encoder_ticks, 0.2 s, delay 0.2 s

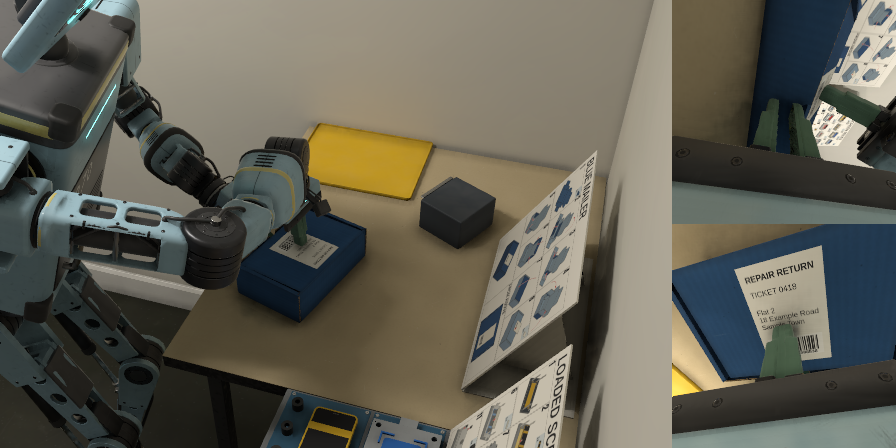R joints 96 3 -93 83 -106 79 -69, 459 75 85, 8 8 -99, -49 -86 -11, 0. L joints 12 39 -42 131 -14 -40 131, 381 108 52, 79 -45 -42, 37 -21 91, 14. Torso joints 464. Base. Camera 628 -1142 1131, -6 77 -64, 100 8 0
3143,2079,986,2992,843,2952,1267,0,2181,2492,1567,3541,1886,1593,3534,14,464,0,0,2048

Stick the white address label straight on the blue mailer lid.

3132,2059,979,3026,834,2954,1321,0,2188,2490,1565,3537,1891,1591,3532,14,464,0,0,2048
